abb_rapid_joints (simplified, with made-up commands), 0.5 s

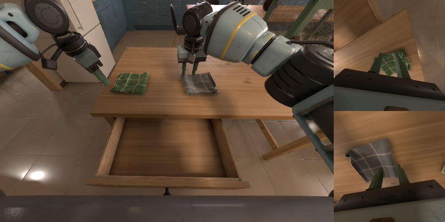R joints 127 10 -83 53 80 -93 41, 688 -102 891, 16 -4 -99, -2 100 -5, 36. L joints 130 47 -83 93 94 -90 6, 586 250 927, 15 -13 -98, 66 75 0, 36. Torso joints 300. Base. Head 0 52. Camera 222 0 1194, 62 0 -79, 0 -100 0
T_ROB_R: MoveAbsJ [127.0,10.1,-83.1,53.4,80.0,-92.9,41.0], v10, fine, tool0;
T_ROB_R: g_MoveTo 35.5;
T_ROB_L: MoveAbsJ [130.4,47.2,-82.8,93.2,93.9,-90.2,5.6], v10, fine, tool0;
T_ROB_L: g_MoveTo 35.5;
Set_torso [300.2];
Set_base [0.0,0.0,0.0];
Set_head [0.1,52.0];

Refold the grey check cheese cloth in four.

T_ROB_R: MoveAbsJ [125.4,5.1,-84.1,43.0,78.2,-90.3,35.8], v100, fine, tool0;
T_ROB_L: MoveAbsJ [130.2,44.3,-83.9,91.0,90.2,-90.1,23.7], v40, fine, tool0;
Set_torso [302.3];
